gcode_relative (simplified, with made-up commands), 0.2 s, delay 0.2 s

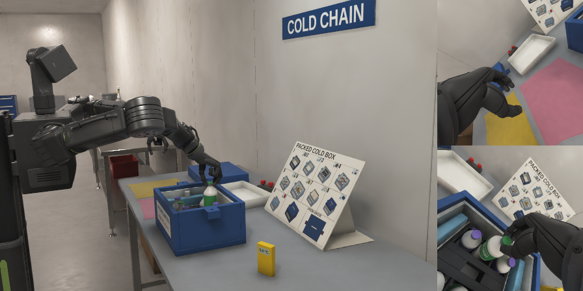R 557 -148 176, 0 0 -100, 100 1 0, 14, tips 14 25 104, 21 53 105, 5 50 105, -8 36 47, -18 35 43. L 462 267 223, 0 0 -100, -100 0 0, 39, tips 12 -14 105, 20 -65 105, 5 -66 105, -8 -34 55, -18 -33 50. Base. Camera 129 -1454 563, 33 93 -18, 94 -34 -4

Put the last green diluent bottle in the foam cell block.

T1 G91 G1 X0.2 Y0.2 Z-9.9 A0.0 B0.0 C0.0 S0.1
T2 G91 G1 X0.0 Y0.0 Z0.0 A0.0 B0.0 C0.0 S39.0
